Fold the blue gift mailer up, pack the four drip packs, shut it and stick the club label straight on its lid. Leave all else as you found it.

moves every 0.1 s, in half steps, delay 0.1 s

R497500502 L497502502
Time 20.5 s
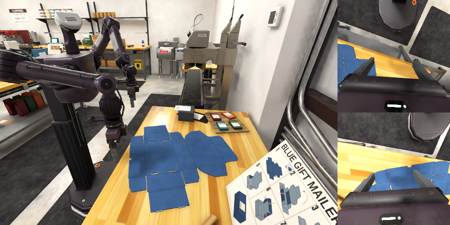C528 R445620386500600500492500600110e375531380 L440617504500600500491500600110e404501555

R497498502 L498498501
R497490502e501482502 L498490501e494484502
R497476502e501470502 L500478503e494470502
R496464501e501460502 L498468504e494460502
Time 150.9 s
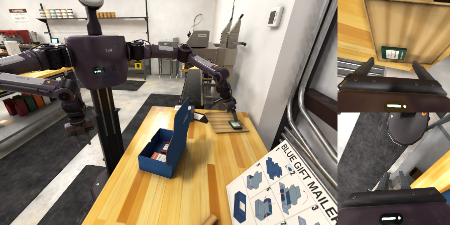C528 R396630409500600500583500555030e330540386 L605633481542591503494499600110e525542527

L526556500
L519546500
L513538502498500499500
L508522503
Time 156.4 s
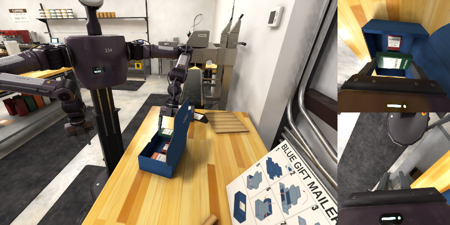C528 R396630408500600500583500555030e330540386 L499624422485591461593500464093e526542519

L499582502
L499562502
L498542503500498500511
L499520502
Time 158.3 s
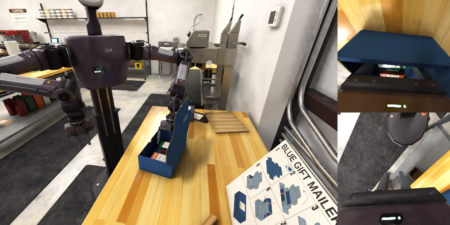C528 R396630408500600500583500555030e330540386 L499643422485591461593500464104e525549515

R489478491495442485500 L500410507500502500500
R488478492495442485506 L500416514500506500479
R489478491497442486500 L506434538501514498500
R492480490497442486500 L513456564504522498460
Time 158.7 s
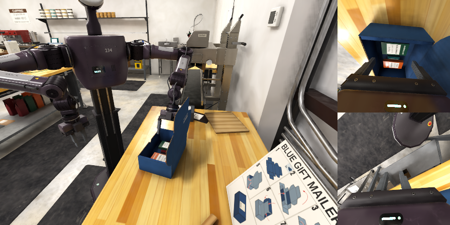C528 R395625406510599500554495584036e319538392 L499626424484591461593500463104e526543520

R494480491497442486500 L516476582504528498460
R493478493497442486504 L513486590504532498460
R491478492497442486500 L503488590504532498460
R491478492497442486500 L488486588504534498470
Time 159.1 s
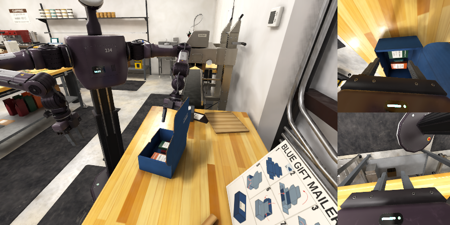C528 R393620404520598505512493599040e308537400 L502618440479592467583499445074e524539535

R489478491497442486500 L471484584504534498500
R489478491497442486504 L459480578504532498500
R488480492497442486500 L450480573504532498500
R490480493497446486500 L450482565504530498500
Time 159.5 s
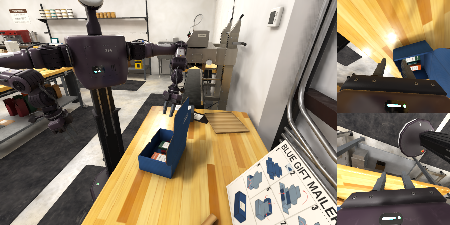C528 R391614401526596513468496595044e302536406 L496614459474593475567499426044e520537548

R493488496498468492500 L467490540504518498500
R497498501499490497500
hold
hold
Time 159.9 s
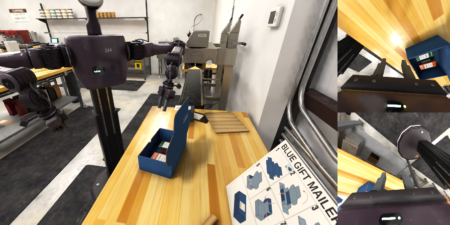C528 R390611400529594519444500583044e300536407 L489611468472594481556500417044e518536553

hold
L498502503
R496502502
R494502501 L498502503
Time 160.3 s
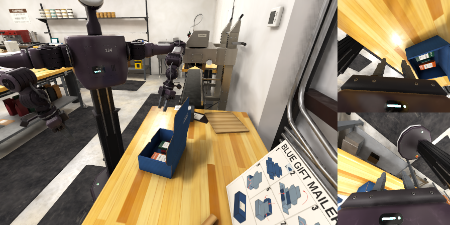C528 R390611400528594519445500583044e300536407 L489611467472594481556500417044e518536553

R496502502
hold
hold
B500500501
B500496507
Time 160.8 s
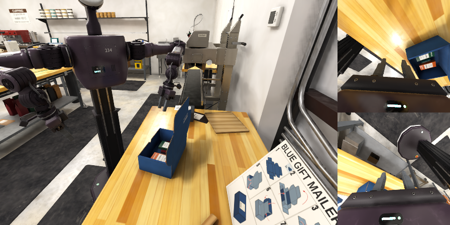C528 R389611400528594519445500583044e300536408 L489611468472594481556500417044e518536553

B500489518
B501480532
B501473544
B502467554
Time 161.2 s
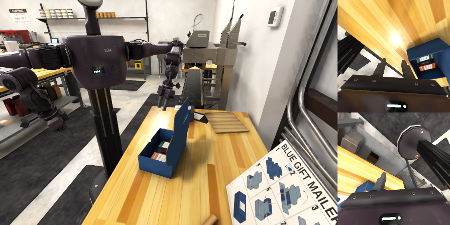C528 R392611398527594521440500580044e301536400 L488611471473594480560500420044e511536557

B502462562
B503458569
B503457573
B504456573
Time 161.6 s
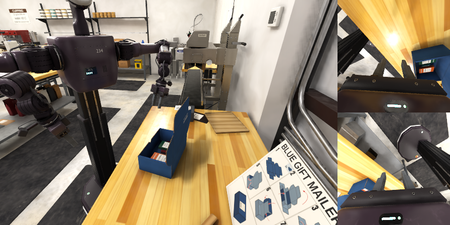C528 R398611389523594526426500568044e309536374 L479611478477594475574500433044e486536567

B503457571
B503459568
B503463562
R499502503 B502468554
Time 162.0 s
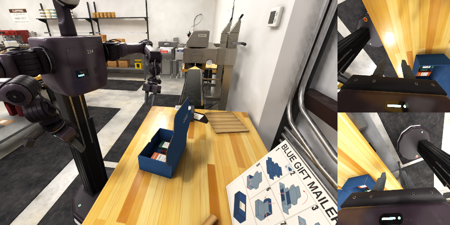C528 R408611379517594530413500550044e325536346 L468611484483594471587500451044e455536573

B501474544
B501481532
B501489518
hold
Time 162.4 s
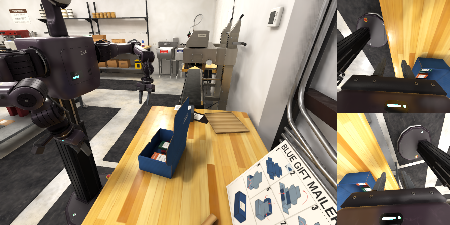C528 R416611375513594532407500537044e338536331 L460611487488594469593500463044e435536574

hold
hold
hold
hold
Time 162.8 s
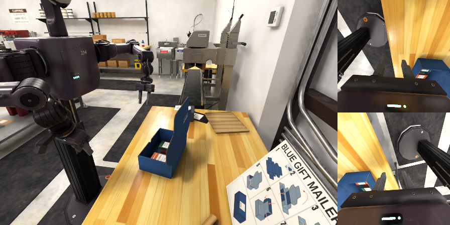C528 R417611375512594532407500536044e339536330 L460611488488594468593500464044e434536574

hold
R543492494498500501500 L535492473502500499500
R586480489494500500500 L573480451505500496500
R609478487492500501500 L590478440507500495500
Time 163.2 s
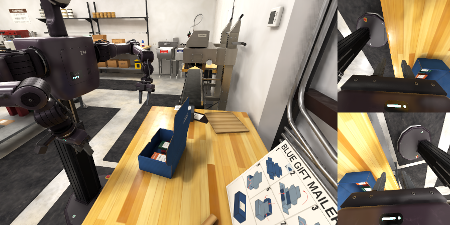C528 R419610375512594532407500536044e343536329 L462610485488594469593500464044e438536572

R608478485494500500500 L588480439506500498500
R601476488494500500500e601476505 L582476441505500496500e572470426
R593474491494500500500e600458514 L577474444505500496500e563446421
R594472488494500500500e599444523 L578472443504500494500e555436416
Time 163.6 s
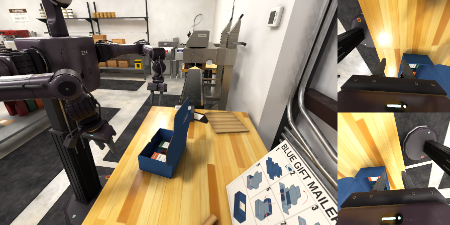C528 R444605371511596527407500536044e367533328 L483605472490596473593500464044e456534556

R598474487492500501500e598438534 L581474444504500494500e548436410
R602476485491500499500e597448543 L586476444507500495500e541446404
R602478485493500499500e594454551 L587478444507500495500e534450396
R600478486494502500500e594456562 L584476441505500496500e525456391
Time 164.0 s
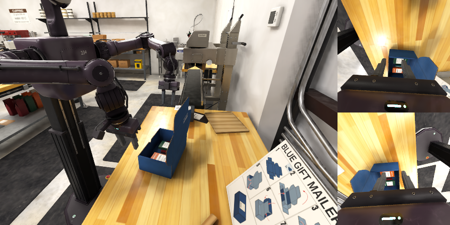C528 R466599369510597522407502536044e388522334 L501599460493597478593498464044e466522537

R598474487492502501500e595464572 L582474441504500494500e519468385
R598474487491500499500e597478586 L581476444505500496500e512478374
R591478490493500499500e592484597 L574480449505500496500e502478366
R554488496e560488569 L545486467e493484408
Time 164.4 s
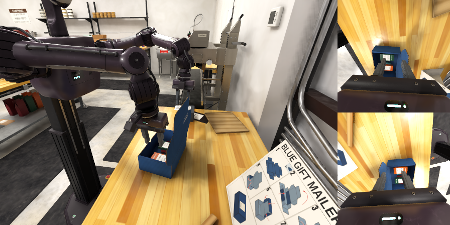C528 R489593365509598517407503536044e408516349 L521593447495598481593498464044e471515513

R514496499
R494500500
hold
hold
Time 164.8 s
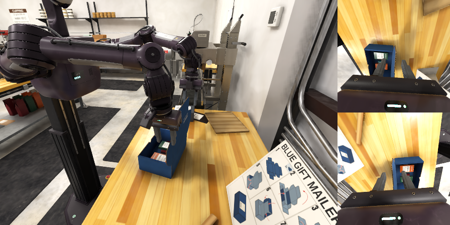C528 R497592364510598515407504536044e414514357 L527591442496598483593497463044e471514503

hold
L500508500
R497506499 L501506502
L497504503
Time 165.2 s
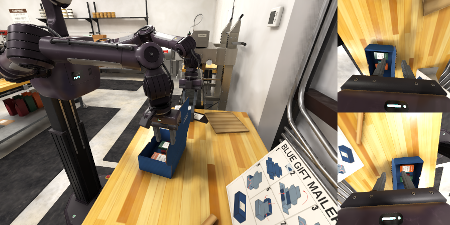C528 R497592364510598515407504536044e414515357 L527592442496598483593497464044e471514502

hold
hold
hold
R498524505 L493522499
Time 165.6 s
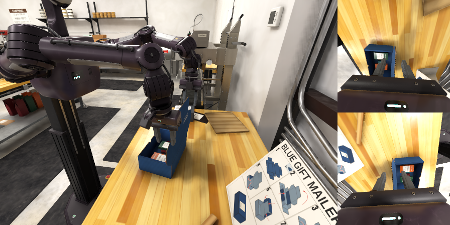C528 R497592364510598515407504536044e414515357 L527592442497598483593497463044e471514502

R499544509 L491544495499500498500
R498552512 L491552493
R500546511499498498500 L491546495
R497528508 L493528499
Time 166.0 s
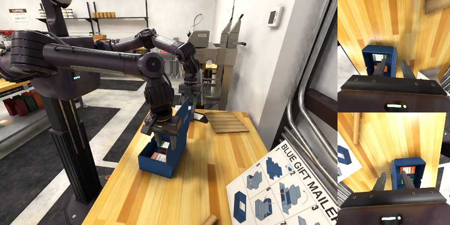C528 R497599366510598515407504537044e415519356 L526599441497598482593496463044e472518503

hold
hold
R496500500500500500460 L496500501499500498460
R496502500500500500460 L496502501500500500460
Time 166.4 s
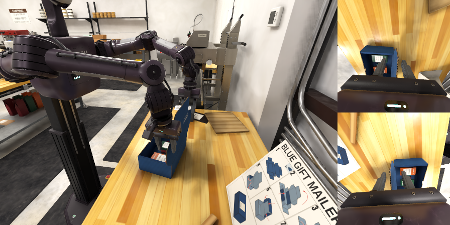C528 R497603367510598515407504536044e415520356 L526603441497598482593496464044e472520503

R496502501500500500460 L496502501500500500460
hold
R496500501500500500463 L496502501502500499466
hold
